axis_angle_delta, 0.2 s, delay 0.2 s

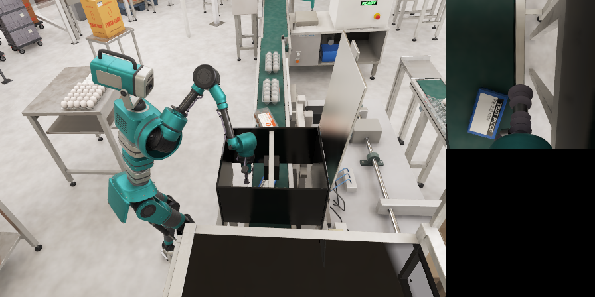R 239 -458 165, -24 -22 -94, -85 52 9, 40. Camera -307 -1147 1159, 41 62 -67, 78 -62 -10

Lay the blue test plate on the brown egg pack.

position: 1.1 0.2 -2.0; rotation: 0.00 -0.67 -0.74 4.5
